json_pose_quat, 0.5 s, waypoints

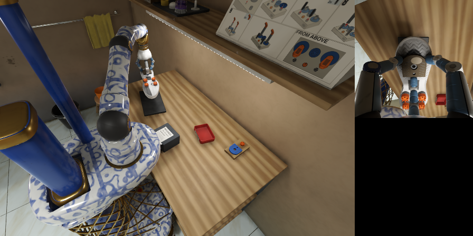R 411 523 205, 1 0 -100, 70 -72 1, 57, tips 0 -36 146, 31 18 147, -33 19 146. Base. Camera 30 -457 807, 38 58 -72, 85 -53 1
{"arm": {"position": [0.411, 0.523, 0.205], "rotation": [0.002, 0.927, 0.376, 0.005], "gripper": 0.057, "thumb": [0.000, -0.036, 0.146], "index": [0.031, 0.018, 0.147], "middle": [-0.033, 0.019, 0.146]}, "base": [0.000, 0.000, 0.000]}

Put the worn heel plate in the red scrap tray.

{"arm": {"position": [0.411, 0.524, 0.211], "rotation": [0.001, 0.927, 0.376, 0.006], "gripper": 0.041, "thumb": [0.000, -0.029, 0.145], "index": [0.023, 0.014, 0.144], "middle": [-0.026, 0.015, 0.145]}}
